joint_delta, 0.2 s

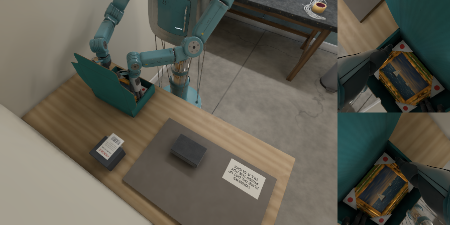R joints 41 20 -41 74 45 -87 121, 513 -133 92, 5 73 -68, 4 -68 -73, 22, tips 55 104 74, 26 137 104, 4 145 110. L joints 50 -3 -55 57 39 -81 138, 511 -48 92, 10 -72 -69, 0 -69 72, 23, tips 55 -104 74, 26 -137 103, 4 -145 110. Torso joints 467. Base. Camera 939 522 922, -43 -30 -85, -55 84 -1

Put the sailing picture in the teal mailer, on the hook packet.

R498502504502508503495499t500500500i499499501m501500500 L503507492509515505504497t500500500i499502502m501502502 B500500500
